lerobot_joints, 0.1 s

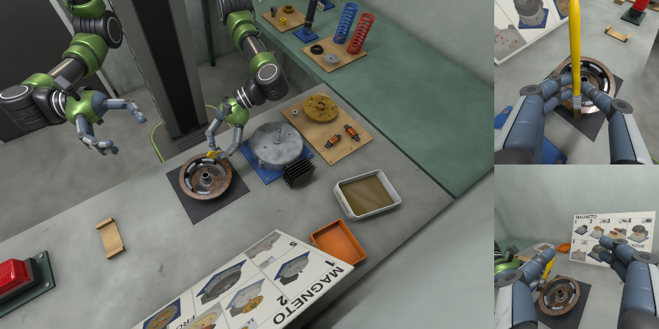R joints 39 -11 113 93 -103 13, 497 -260 261, 91 41 0, 41 -91 0, 65, tips 0 -42 145, 12 41 146, -12 41 146. L joints -15 10 85 64 -91 28, 546 -85 96, 43 -70 -57, -85 -53 0, 5, tips 0 12 145, 12 -12 146, -12 -10 145. Torso joints 666. Base. Camera 884 -219 665, -40 28 -87, 54 84 1
{"right_j1.pos": 38.9, "right_j2.pos": -10.6, "right_j3.pos": 112.9, "right_j4.pos": 92.9, "right_j5.pos": -102.6, "right_j6.pos": 12.8, "right_grip.pos": 52, "right_thumb_x.pos": 0.0, "right_thumb_y.pos": -41.6, "right_thumb_z.pos": 145.1, "right_index_x.pos": 11.5, "right_index_y.pos": 40.6, "right_index_z.pos": 146.5, "right_middle_x.pos": -11.5, "right_middle_y.pos": 40.8, "right_middle_z.pos": 146.3, "left_j1.pos": -14.6, "left_j2.pos": 9.5, "left_j3.pos": 84.5, "left_j4.pos": 64.3, "left_j5.pos": -91.0, "left_j6.pos": 28.3, "left_grip.pos": 4, "left_thumb_x.pos": 0.0, "left_thumb_y.pos": 11.5, "left_thumb_z.pos": 145.3, "left_index_x.pos": 11.5, "left_index_y.pos": -11.9, "left_index_z.pos": 146.5, "left_middle_x.pos": -11.5, "left_middle_y.pos": -10.2, "left_middle_z.pos": 144.9, "t1.pos": 666.4, "forward.pos": 0.0, "left.pos": 0.0, "turn_left.pos": 0.0}

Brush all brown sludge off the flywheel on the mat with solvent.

{"right_j1.pos": 38.9, "right_j2.pos": -10.6, "right_j3.pos": 112.9, "right_j4.pos": 92.9, "right_j5.pos": -102.6, "right_j6.pos": 12.8, "right_grip.pos": 52, "right_thumb_x.pos": 0.0, "right_thumb_y.pos": -41.7, "right_thumb_z.pos": 145.0, "right_index_x.pos": 11.5, "right_index_y.pos": 40.8, "right_index_z.pos": 146.5, "right_middle_x.pos": -11.5, "right_middle_y.pos": 40.8, "right_middle_z.pos": 146.1, "left_j1.pos": -13.7, "left_j2.pos": 17.2, "left_j3.pos": 74.1, "left_j4.pos": 63.9, "left_j5.pos": -90.6, "left_j6.pos": 25.4, "left_grip.pos": 0, "left_thumb_x.pos": 0.0, "left_thumb_y.pos": -8.8, "left_thumb_z.pos": 135.6, "left_index_x.pos": 11.5, "left_index_y.pos": 7.2, "left_index_z.pos": 137.3, "left_middle_x.pos": -11.5, "left_middle_y.pos": 7.0, "left_middle_z.pos": 137.2, "t1.pos": 666.3, "forward.pos": 0.0, "left.pos": 0.0, "turn_left.pos": 0.0}
